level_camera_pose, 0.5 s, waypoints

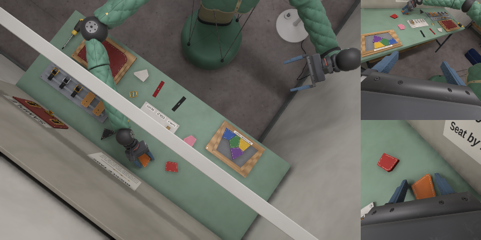R -173 1240 -129, 39 66 -64, -85 0 -52, 69. L 477 964 263, -83 54 -16, -24 -7 97, 110. Base. Camera 1259, 1 100 8, 100 -1 0
R457810218539566436415500448069 L619741316417554484476493597110 B500500500

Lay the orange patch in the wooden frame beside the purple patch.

R457810218539566436415500448057
